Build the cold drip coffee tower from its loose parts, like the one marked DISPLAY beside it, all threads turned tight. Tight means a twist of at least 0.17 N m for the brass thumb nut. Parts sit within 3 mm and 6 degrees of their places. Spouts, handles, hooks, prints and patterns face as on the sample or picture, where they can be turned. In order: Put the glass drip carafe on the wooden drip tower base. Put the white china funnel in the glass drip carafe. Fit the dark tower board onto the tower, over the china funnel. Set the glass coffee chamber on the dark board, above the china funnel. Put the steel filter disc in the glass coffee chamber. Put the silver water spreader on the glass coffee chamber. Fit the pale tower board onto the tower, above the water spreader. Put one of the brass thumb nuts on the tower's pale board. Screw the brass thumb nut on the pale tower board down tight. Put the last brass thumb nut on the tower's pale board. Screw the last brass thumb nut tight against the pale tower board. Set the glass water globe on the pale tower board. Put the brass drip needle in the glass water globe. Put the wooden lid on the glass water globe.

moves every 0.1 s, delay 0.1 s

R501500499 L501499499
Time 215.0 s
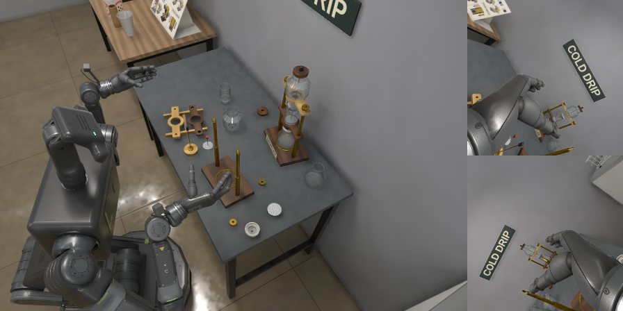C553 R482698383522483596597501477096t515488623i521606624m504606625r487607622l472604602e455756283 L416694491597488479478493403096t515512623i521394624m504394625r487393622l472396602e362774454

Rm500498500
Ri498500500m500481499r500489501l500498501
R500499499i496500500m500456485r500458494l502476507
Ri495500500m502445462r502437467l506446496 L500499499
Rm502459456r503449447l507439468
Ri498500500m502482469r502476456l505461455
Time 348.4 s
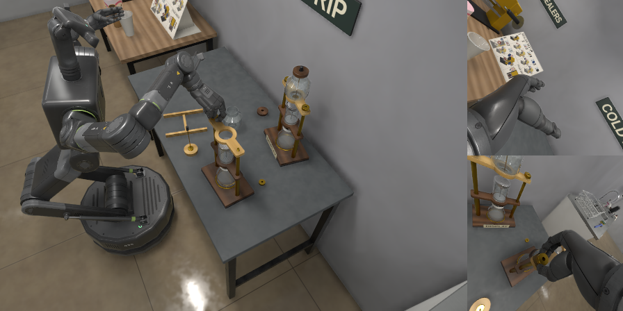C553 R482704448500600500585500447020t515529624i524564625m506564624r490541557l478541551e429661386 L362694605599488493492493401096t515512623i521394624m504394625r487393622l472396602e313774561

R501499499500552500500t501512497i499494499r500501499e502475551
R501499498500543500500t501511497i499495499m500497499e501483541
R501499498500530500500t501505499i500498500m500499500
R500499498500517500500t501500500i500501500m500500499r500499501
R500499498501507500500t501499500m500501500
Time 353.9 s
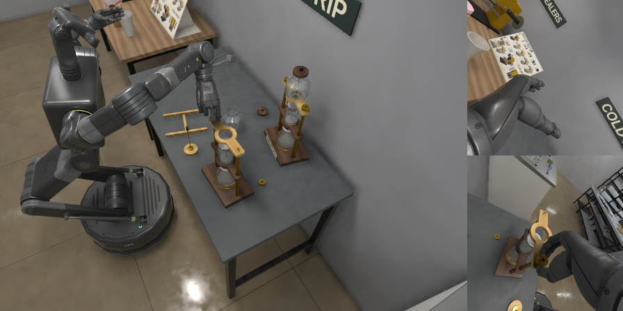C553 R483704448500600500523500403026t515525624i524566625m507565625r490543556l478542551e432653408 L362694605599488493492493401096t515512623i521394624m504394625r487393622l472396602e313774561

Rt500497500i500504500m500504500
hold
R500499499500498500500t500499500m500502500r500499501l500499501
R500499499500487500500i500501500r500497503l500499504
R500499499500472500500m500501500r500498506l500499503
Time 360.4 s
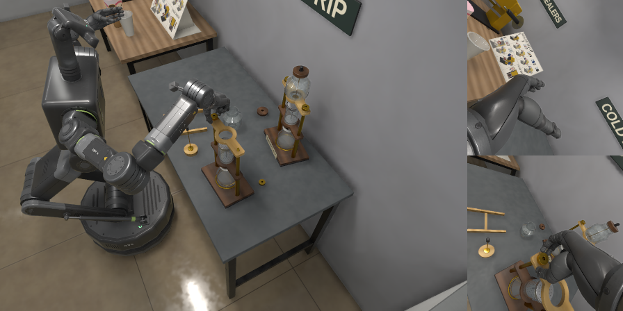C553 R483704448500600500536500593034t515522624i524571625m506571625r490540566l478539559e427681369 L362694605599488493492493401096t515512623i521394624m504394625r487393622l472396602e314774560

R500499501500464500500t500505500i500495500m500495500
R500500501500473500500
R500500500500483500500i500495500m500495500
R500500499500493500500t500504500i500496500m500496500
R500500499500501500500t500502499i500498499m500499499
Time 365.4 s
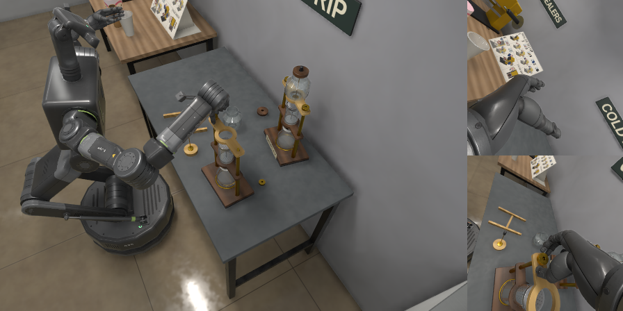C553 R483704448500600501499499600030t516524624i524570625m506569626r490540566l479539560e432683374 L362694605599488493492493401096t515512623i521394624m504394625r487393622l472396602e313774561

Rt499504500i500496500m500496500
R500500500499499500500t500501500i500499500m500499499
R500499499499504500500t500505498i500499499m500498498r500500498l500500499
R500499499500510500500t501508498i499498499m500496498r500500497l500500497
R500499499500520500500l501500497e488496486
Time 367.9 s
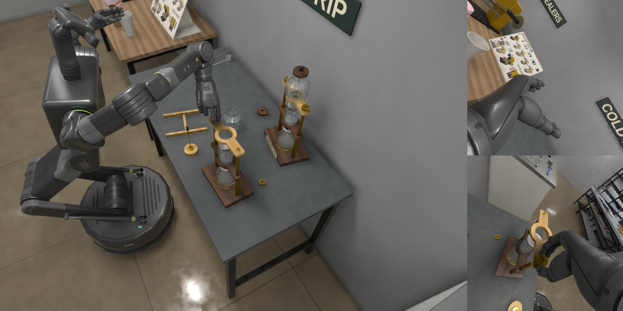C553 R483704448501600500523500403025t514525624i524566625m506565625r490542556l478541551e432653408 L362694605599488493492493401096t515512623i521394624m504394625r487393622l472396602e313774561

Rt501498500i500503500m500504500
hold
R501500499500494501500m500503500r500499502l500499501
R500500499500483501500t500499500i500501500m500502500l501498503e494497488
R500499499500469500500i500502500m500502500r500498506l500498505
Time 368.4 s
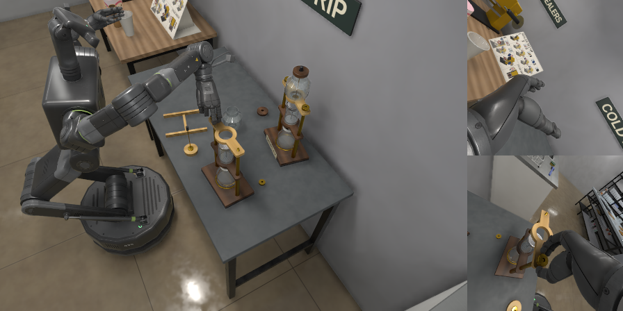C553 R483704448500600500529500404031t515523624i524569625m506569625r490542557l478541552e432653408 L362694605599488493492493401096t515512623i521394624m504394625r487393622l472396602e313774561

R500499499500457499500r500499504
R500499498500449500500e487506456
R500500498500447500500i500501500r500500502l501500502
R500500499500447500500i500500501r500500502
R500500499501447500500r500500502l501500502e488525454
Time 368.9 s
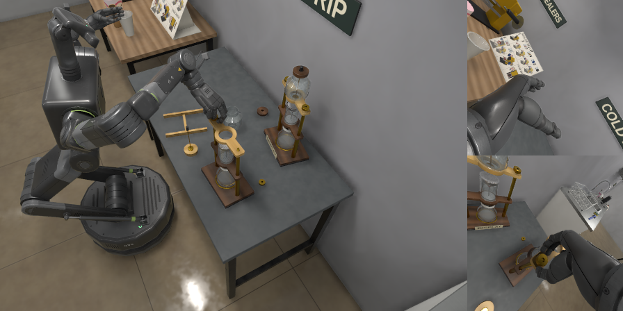C553 R483704448500600500588500453033t515523624i524571625m506571625r490540562l479539557e426655390 L362694605599488493492493401096t515512623i521394624m504394625r487393622l472396602e313774561

R500500499500447500500r500500502l500500502
R500499499500446500500r500500502
R500499500500446500500r500500502e494529471
R501500499501446500500l500500501
R501500500501446500500
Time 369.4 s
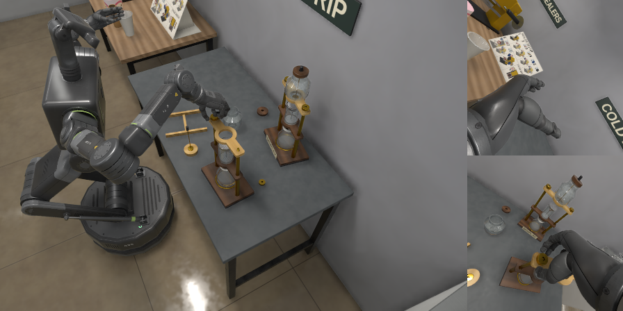C553 R482704448500600500590500543033t515523624i524571626m506571625r490540566l478539559e422669371 L362694605599488493492493401096t515512623i521394624m504394625r487393622l472396602e313774561

R501501499500447500500
R501500500500450500500e513514506
R501500500500457500500
R500499501500467500500t500504501i500494500m500496501
R500500500500475500500
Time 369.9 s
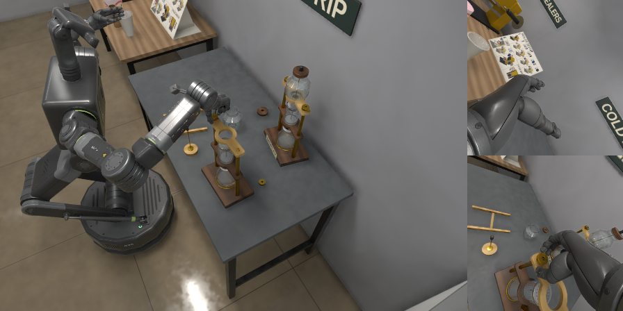C553 R483704448500600500530500595033t515523624i524571626m506571625r490540566l478539560e426678370 L362694605599488493492493401096t515512623i521394624m504394625r487393622l472396602e313774561

R500500500500484500500t500505500i500494500m500495500
Rt500502499i500498499m500499499
R500500499500500500500t500506498i499497499m500498499r500500499l501500499
R500499499500505500500t500508498i499495499m500497499r500500497l501500497
R500499499500511500500t500506499i499496499
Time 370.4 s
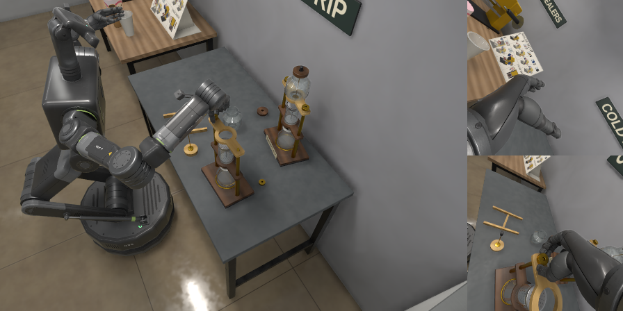C553 R483705448500600500512500599023t515528624i524566625m506567625r490540565l479539559e430680373 L362694605599488493492493401096t515512623i521394624m504394625r487393622l472396602e314774561

R500499500500520500500i499495499r500500497l501500497e489495490
R500499500500530500500t501506499m500497499r500500497l501501497
R500499499500540500500t501508498i499494498m500496498
R500499499500547500500m500495499r500500497l500500498e484484492
R500499500500549500500t501509498r500500497l500500498
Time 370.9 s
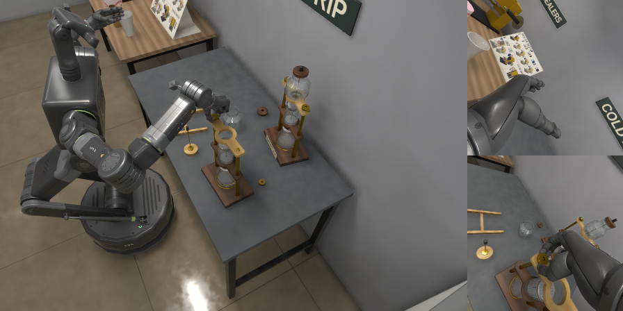C553 R483705448500600500557500582021t515529624i524565625m507566625r490540561l479540555e425677369 L362694605599488493492493401096t515512623i521394624m504394625r487393622l472396602e313774561

R500499500500546500500t501510498i499493499m499495499l500500498
R501499500500539500500t501511497i499492498m499494498r500501498l500501498
R501499499500528499500e499484509
R501499499500515500500r499501498l500501499
Rm500496498r499501499l500501499
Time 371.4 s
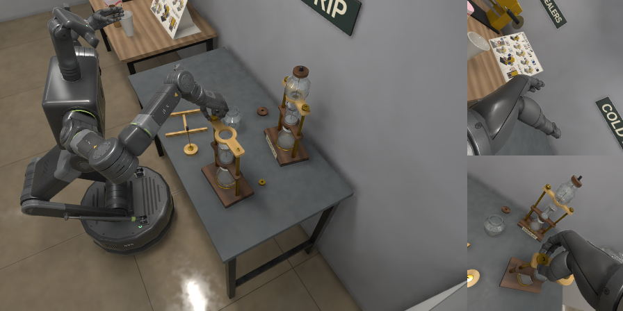C553 R483704448501600500595499531020t515529624i524564625m506564625r491541558l479540552e422668371 L362694605599488493492493401096t515512623i521394624m504394625r487393622l472396602e313774561

hold
hold
R500499499500504500500t502515496i498492498m500495498r500502499
R500499499500508500500t503522493i498488497m500491497
R501499499500513500500t503523492i498487496m500491496
R501499499500516500500t502523492i498486496m500490496
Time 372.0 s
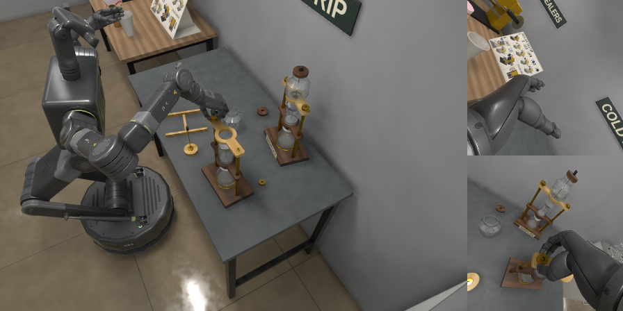C553 R482704448500600500597500524020t515529624i524565626m506564625r490543556l478541551e422666372 L362694605599488493492493401096t515512623i521394624m504394625r487393622l472396602e314774561

R501499499500517500500
R501499499500517500500
R501499499500518500500e501487513
R501499499500518500500
R501499499500518500500
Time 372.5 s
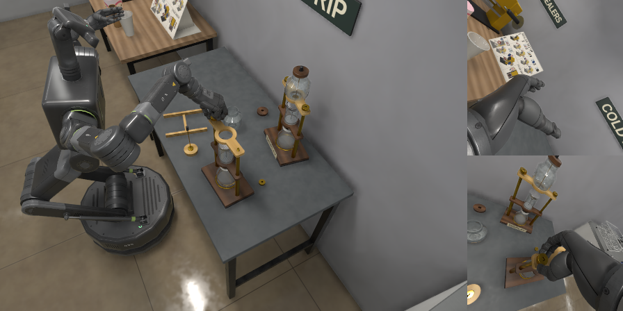C553 R483704448500600500600500495019t515529624i525563626m506563624r490543556l478541551e423662377 L362694605599488493492493401096t515512623i521394624m504394625r487393622l472396602e313774561

R501499499500517500500
R501499499500517500500
R501499499500518500500t505524491
R501499499500518500500
R500499498500518501500e503490517
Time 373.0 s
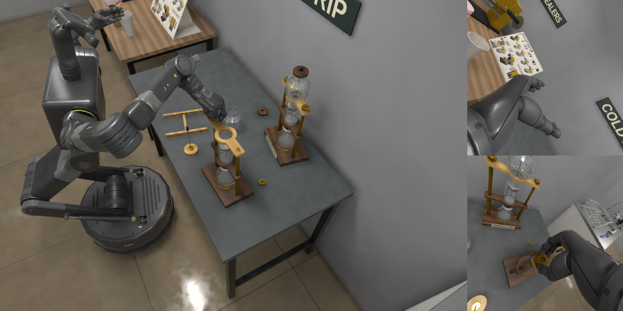C553 R483704448501600501594499465019t514529624i525563626m506563624r490543556l478541551e425657384 L362694605599488493492493401096t515512623i521394624m504394625r487393622l472396602e313774561

R500499498500518501500
R501499498500518500500
R501499499500518500500
R500499498500518501500
R500499498500518501500t507524492
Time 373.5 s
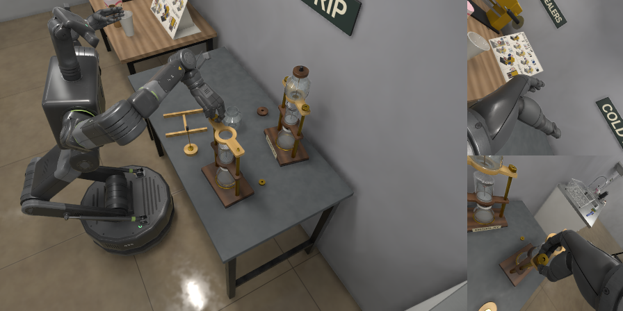C553 R483704448501600500579500439019t513529624i525563626m506563625r490543556l478541551e427654392 L362694605599488493492493401096t515512623i521394624m504394625r487393622l472396602e313774561

R500499498500518500500
R500499498500518500500t509525492e503495517
R500499498500517501500
R500499498500515501500
R500500498500512501500t511525492m499489496
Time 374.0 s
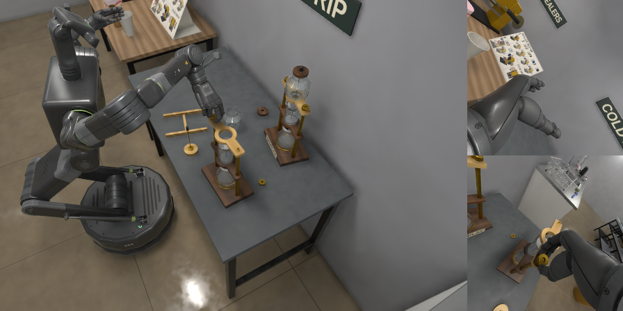C553 R483704448501600500557500418019t512529624i525562625m506564625r490543556l478541551e429652400 L362694605599488493492493401096t515512623i521394624m504394625r487393622l472396602e313774561

R499499498500508500500
hold
hold
Rt513525491m500489495
R500500498500500501500
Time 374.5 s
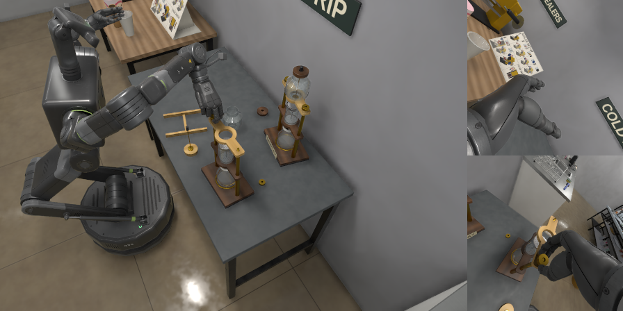C553 R483704448501600500548500412019t511529624i525562625m506564625r490543556l478541551e430652403 L362694605599488493492493401096t515512623i521394624m504394625r487393622l472396602e313774561

hold
hold
Rt506513497i498494498m499494498
Rt499500500i500499500m500499500
Rt500499500i500501500m500501500
R499500498t500499500i500502500m500502500
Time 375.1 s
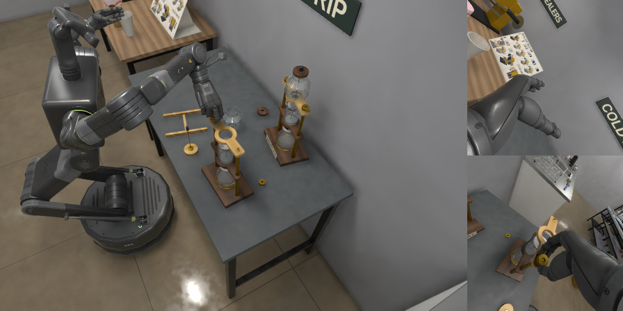C553 R483704448501600500548500412021t511527625i525562626m506564625r490543556l478541551e430652403 L362694605599488493492493401096t515512623i521394624m504394625r487393622l472396602e314774561

Rt501499500i500503500m500503500
Rt501498500i500503500m500503500
Rt502493500i499509500m500507500r500498503l500500502
Rt502494500i499507500m500505500r500499503l500499503
Rt502497500r500498506l501498506
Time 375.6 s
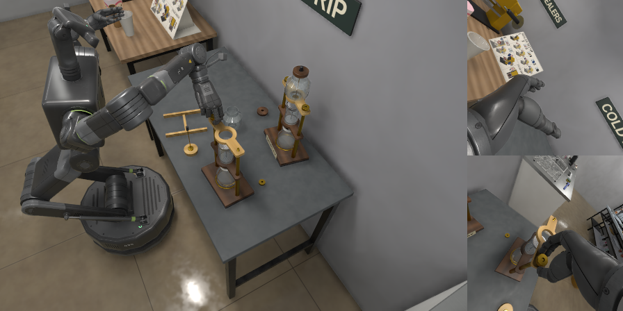C553 R483704448500600500547500412033t513522625i525570626m506570625r490542557l478541552e430652403 L362694605599488493492493401096t515512623i521394624m504394625r487393622l472396602e314774561

Rr500500504
Rt501501500r500499502l500500503
Rr500500502l500500502
Rr500500502l500500502
Rr500500502
Rr500500502
Rl500500501
hold
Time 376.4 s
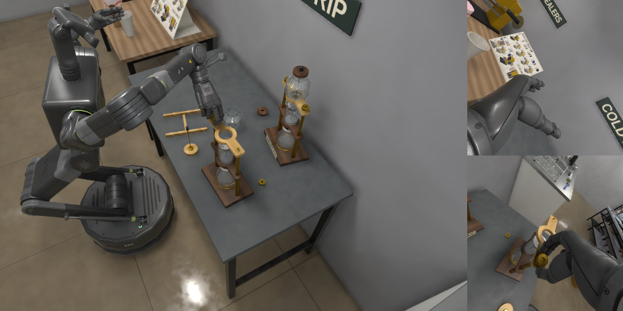C553 R483704448500600500548500412036t515521625i524572626m506572625r490541565l478539559e430652403 L362694605599488493492493401096t515512623i521394624m504394625r487393622l472396602e313774561

R500499499500499500500t500501500i499499500m500499500r500499501
R500499499500490500500l501500500
R500499499500480500500
R501499499500469500500e491503473
R501500499500463500500
R500500499500465500500
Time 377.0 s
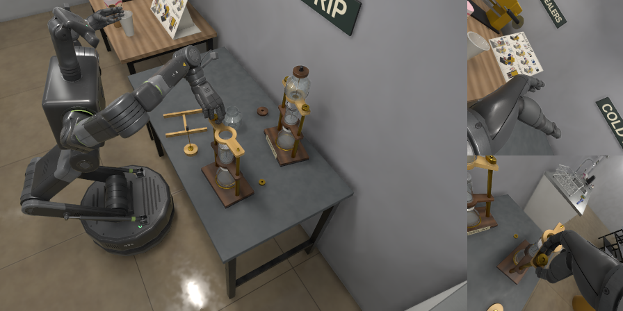C553 R483704448500600500572500431034t515522625i523571626m506571625r490540566l479539560e428653397 L362694605599488493492493401096t515512623i521394624m504394625r487393622l472396602e314774561

R500499499501471500500t500504500i500496500m500498500
R500499500501477500500t500509500i500491500m500492500
R500500501500482500500t500503500i500498500m500499500e495506485
Rt501511497i500494498m500495498r500500499l500500499
R500500500500499500500t502519494i499491497m500492497r500500497l500500497
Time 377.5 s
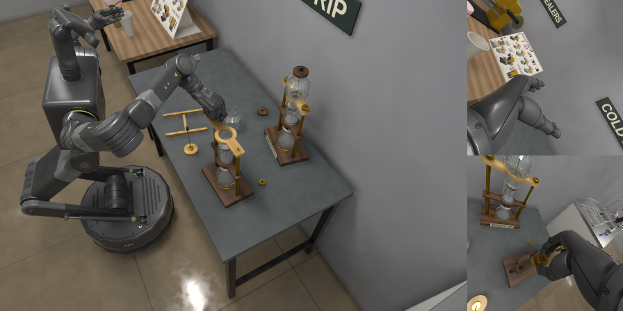C553 R483704448500600500595500468025t515527625i523566626m506567625r490540566l479539559e425657385 L362694605599488493492493401096t515512623i521394624m504394625r487393622l472396602e313774561

R500500499501504500500t501515496i499492498m500493498
R501499499501506500500r500500497
R501499499500508500500t502516495i499492498m499494498r500500497l501501498
R501499499500510500500l501501498
R500499499500512500500t503519494i499490497m500492497r500500497l501501498
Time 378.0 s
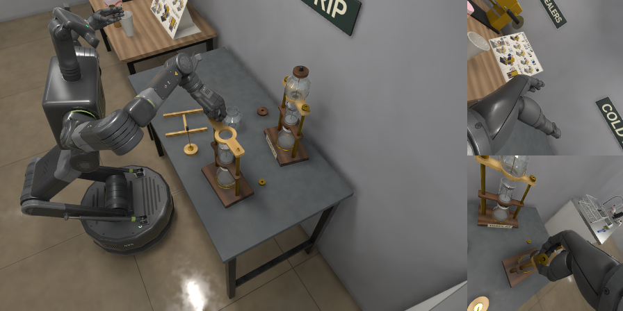C553 R482704448500600500592500461020t514529624i524565625m506565624r490540561l479540556e425657386 L362694605599488493492493401096t515512623i521394624m504394625r487393622l472396602e313774561

R501499499500515500500t504521493i498489497m500491497r500500497l500500498
R501499499500516500500t505523492i498488496m500490496l500500498
R500499499500516500500t507525491m499489496r500501498l500500498e502492516
R500499499500516500500r500501498l500501498
R500499499500516500500t510524492
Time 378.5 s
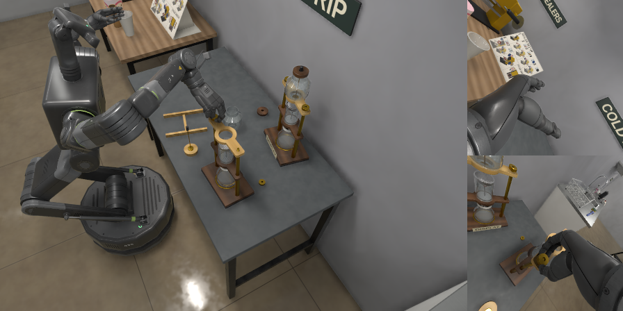C553 R482704448500600500579500439019t511530624i525564625m506564624r490541558l479540553e427654392 L362694605599488493492493401096t515512623i521394624m504394625r487393622l472396602e313774561

R501499499500516500500
R501499499500516500500t511524491i497488496r499501499l500501499
R501499500500516500500
R501499500500516500500
R501500500500514500500t514524491r500502499
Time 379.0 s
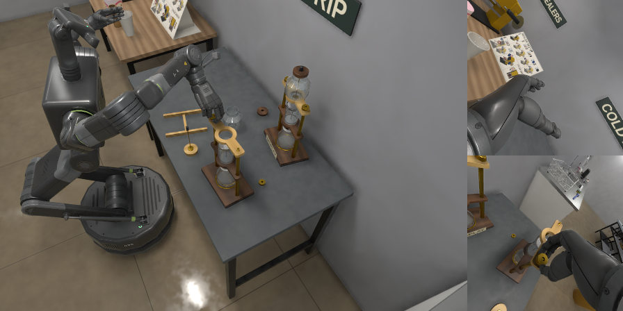C553 R482704448501600500560500420018t509531623i525564625m506563624r490542556l478542551e428652399 L362694605599488493492493401096t515512623i521394624m504394625r487393622l472396602e313774561

R501500500500511500500
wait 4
Rt509519494i497490497m500491497
Rt503506499i499497499m500497499
Rt500499500i500501500m500501500
Rt500499500i500501500m500501500
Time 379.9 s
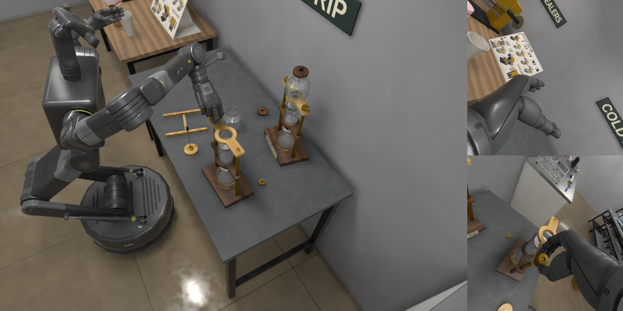C553 R483704448501600500550500413020t512529624i525564625m506565625r490543555l478542551e430652403 L362694605599488493492493401096t515512623i521394624m504394625r487393622l472396602e313774561

Rt501499500i500502500m500502500
Rt501498500i500502500m500502500
Rt501494500i500506500m500506500r500499501l500499501
R500499499t502492500i499506500r500497503
Rt502495500i499504500r500499505l500499504
Rr500499504l501497505
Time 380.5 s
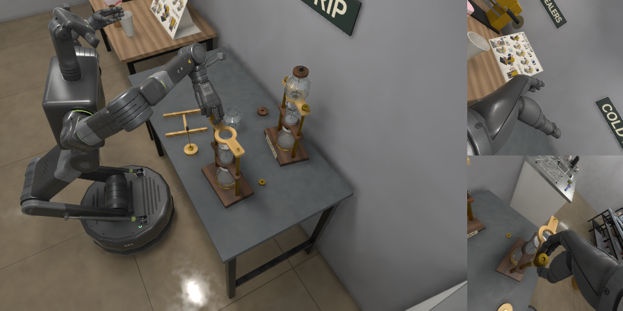C553 R482705448501600500549500413033t513523624i525571625m506571625r490542557l478541551e430652403 L362694605599488493492493401096t515512623i521394624m504394625r487393622l472396602e313774561

Rr500499507l501498506
Rr500499505
Rr500500504
Rt500501500r500500502l500500502
hold
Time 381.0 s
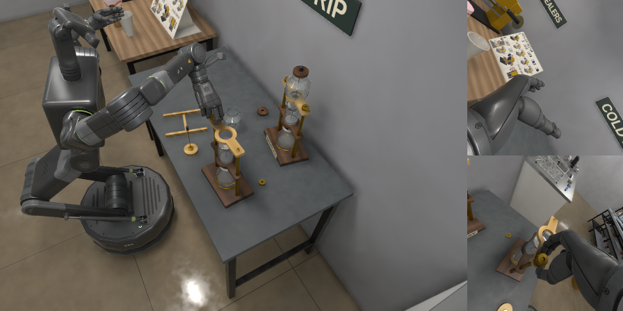C553 R482704448501600500549500413036t515521624i524572625m506572625r490540565l479539558e430652403 L362694605599488493492493401096t515512623i521394624m504394625r487393622l472396602e313774561

hold
R501493499
R501486499t500496500i500504500m501503500e495493503
R500477499t500495500i500505500m501505500
R498474498500498501500
R494480496500492500500
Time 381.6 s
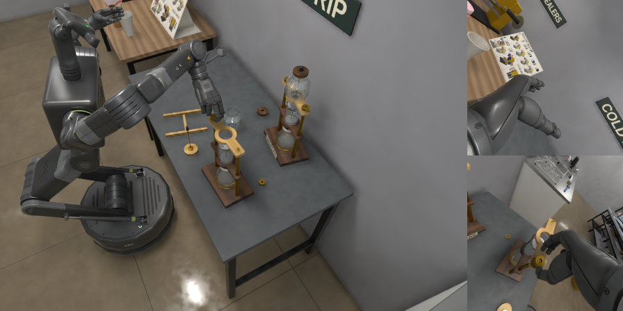C553 R483700448501600500549500413041t515519624i524575625m506575625r490540566l478539560e428650403 L362694605599488493492493401096t515512623i521394624m504394625r487393622l472396602e313774561

R491490493500486500500
R489497492500481500500
R489499492500480500500
R489500492500480500500
R489500493500481500500e489505473
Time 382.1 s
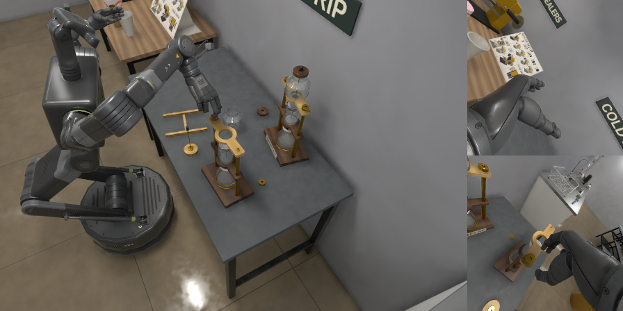C553 R478694446500600500569500427045t515517624i524577625m507577625r490540566l478539560e424650394 L362694605599488493492493401096t515512623i521394624m504394625r487393622l472396602e313774561

R489500493500481500500e488505474
R489500493500481500500
R489500493500481500500
R489500493500481501500
R488500494500480501500
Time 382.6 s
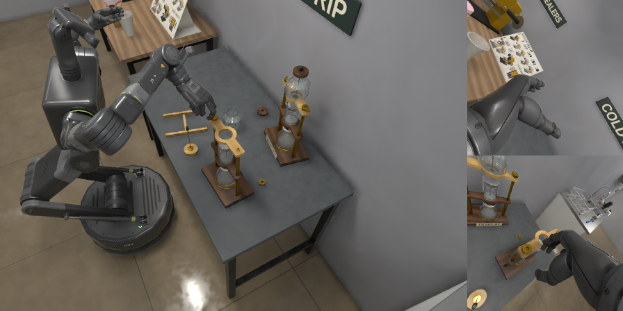C553 R472694442501600500589499454045t515517624i524577625m507577625r490540566l478539560e419653381 L362694605599488493492493401096t515512623i521394624m504394625r487393622l472396602e313774561

R488500494500480500500
R489500494501481500500e495521476
R489500494501481500500e495522477
R489501494500481501500e494521479
R489500494500480500500e494521481
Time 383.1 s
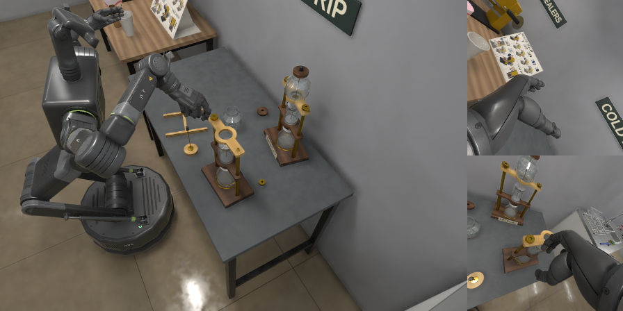C553 R466694439501600501599499486045t515517624i524577625m507577625r490540566l478539560e415662369 L362694605599488493492493401096t515512623i521394624m504394625r487393622l472396602e313774561

R489500495500481500500e496523482
R489500494500481500500
R489501494500481500500
R489500495500481500500
R491500496500483501500
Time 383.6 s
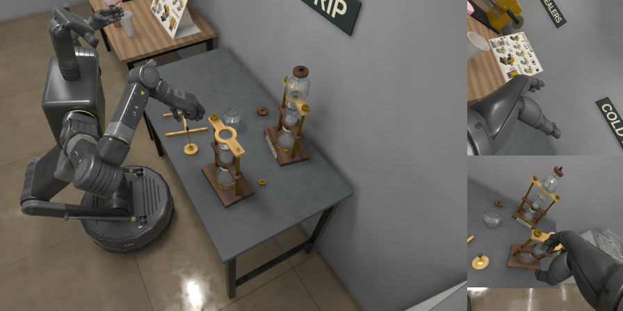C553 R460695436501600500598499520045t515517624i524577625m507577625r490540566l478539560e412672360 L362694605599488493492493401096t515512623i521394624m504394625r487393622l472396602e313774561

R493500497500487501500
R497500498500493500500
R499500499500497500500
hold
hold
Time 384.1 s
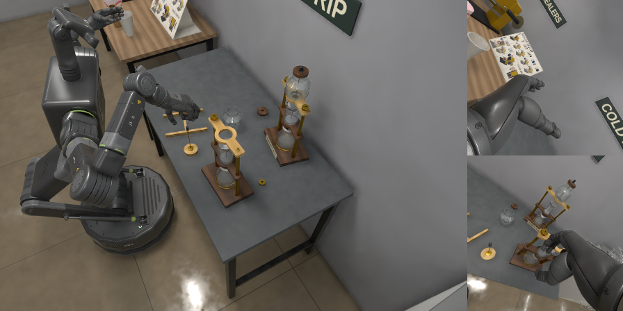C553 R457695435501600500592499538045t515517624i524577625m507577625r490540566l478539560e409677357 L362694605599488493492493401096t515512623i521394624m504394625r487393622l472396602e313774561

hold
hold
hold
R502499501
hold
R501500501
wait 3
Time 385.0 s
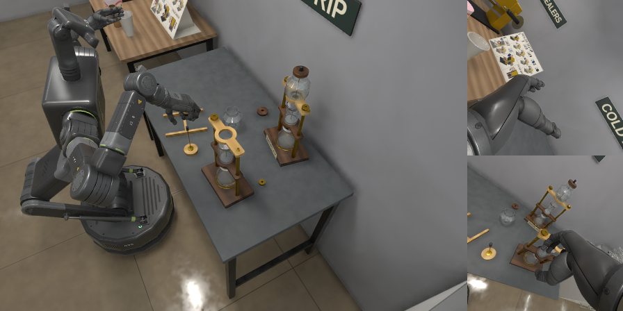C553 R457695435500600500592500538045t515517624i524577625m507577625r490540566l478539560e410677357 L362694605599488493492493401096t515512623i521394624m504394625r487393622l472396602e313774561

B501497500
B503489500
B506478500
B508466500
B511455499
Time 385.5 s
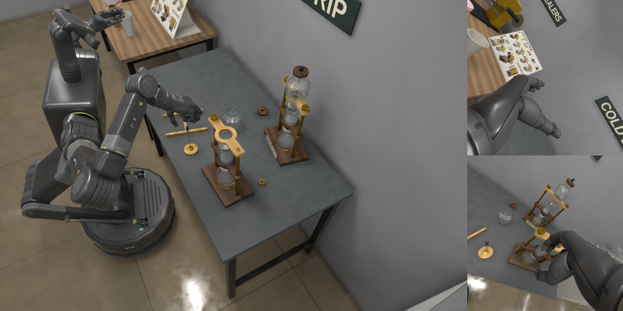C553 R460694430501600500592499538045t515517624i524577625m507577625r490540566l478539560e412677353 L364695600599488493492492401096t515512623i521394624m504394625r487393622l472396602e316774557

B514447499
B515441500
B516438500
B516438499
B516439499
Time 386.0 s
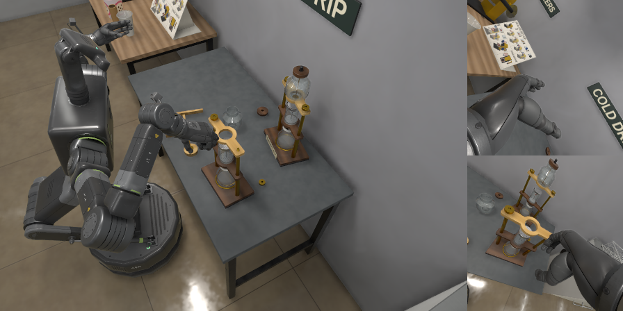C553 R475695401500600501592500538045t515517624i524577625m507577625r490540566l478539560e425677326 L380694571599488493492493401096t515512623i521394624m504394625r487393622l472396602e329774530

B514442500
B513448500
B511457499
B509467499
B506478500
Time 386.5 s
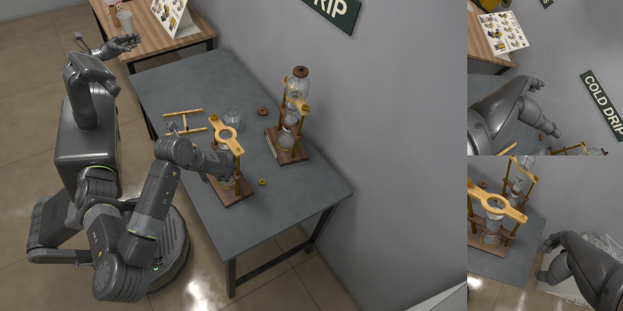C553 R488695375500600501593500538045t515517624i524577625m507577625r490540566l478539560e439677299 L394694545599488492492493401096t515512623i521394624m504394625r487393622l472396602e344774504

B503490500
hold
hold
hold
hold
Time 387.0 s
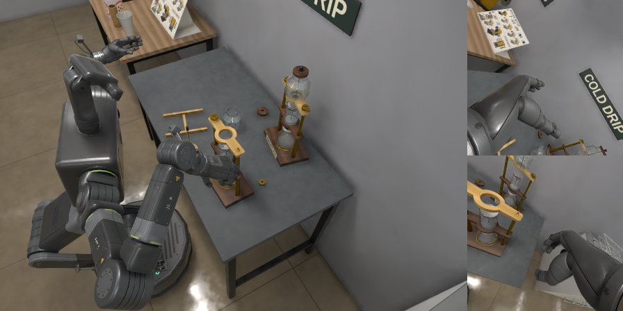C553 R490695373500600500592499538045t515517624i524577625m507577625r490540566l478539560e442677294 L395695543599488492491493401096t515512623i521394624m504394625r487393622l472396602e347774498

hold
hold
hold
hold
R503505502500498500500
R507511504500495500500
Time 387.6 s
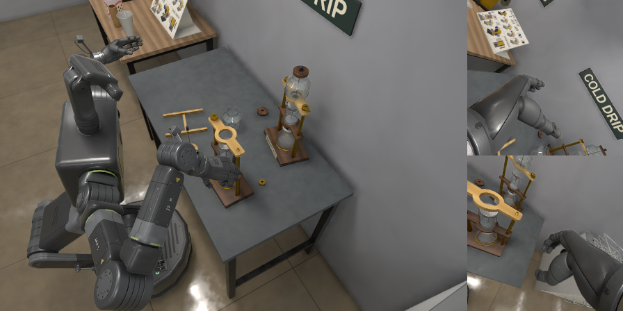C553 R490695372500600500593499538045t515517624i524577625m507577625r490540566l478539560e442677294 L395694542599488492491493401096t515512623i521394624m504394625r487393622l472396602e347774498

R513521507500492500500
R518528511500489500500
R523534515500485500500
R526537518500482500500
R527537519500481500500
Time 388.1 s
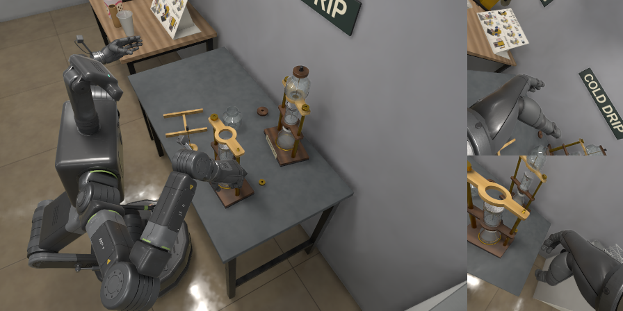C553 R496706376500600500585500552045t515517624i524577625m507577625r490540566l478539560e445681295 L395694542599488492491493401096t515512623i521394624m504394625r487393622l472396602e347774498

R527535520500481500500e517504511
R526533521500481500500
R525531521501481499500
R523530522501480499500
R522529521501480500500
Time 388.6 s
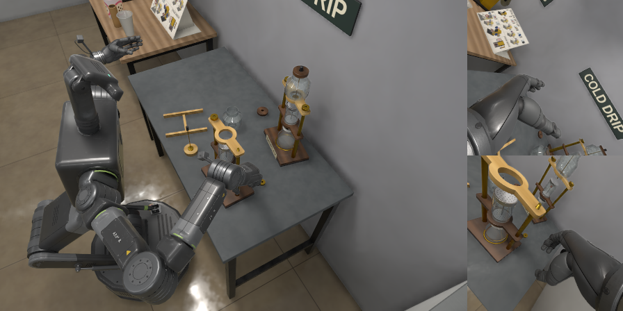C553 R509723386500600500563500577045t515517624i524577625m507577625r490540566l478539560e455684301 L395694542599488492491493401096t515512623i521394624m504394625r487393622l472396602e347774498

R521528522500481500500
R520529522500481500500
R518529523500481499500
R517530524500480499500
R515530525500481499500e522517530
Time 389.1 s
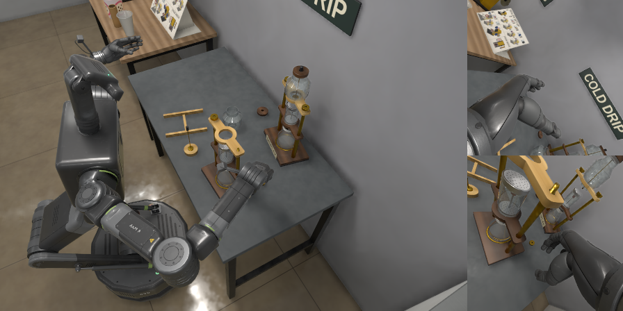C553 R520738398499600500534500594045t515517624i524577625m507577625r490540566l478539560e467691313 L395694542599488492491493401096t515512623i521394624m504394625r487393622l472396602e347774498

R514531526500481500500e522517534
R513532527500481500500e520520536
R512533530501481500500e519523540
R511534533501481499500e518524546
R510535534500481499500
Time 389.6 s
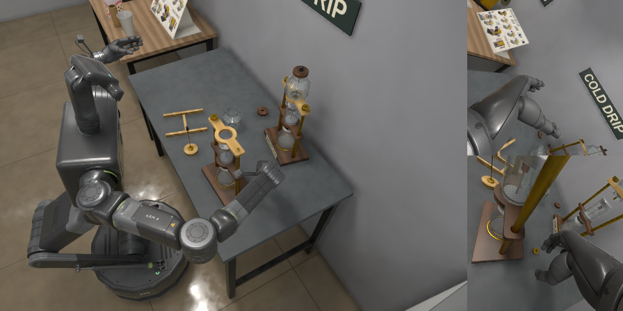C553 R527754411499600500501500600045t515517624i524577625m507577625r490540566l478539560e478700331 L395694542599488492491493401096t515512623i521394624m504394625r487393622l472396602e347774499

R508531533500483499500
R506526528500487499500
R504517520500491499500
R502510512500494500500
R501503506
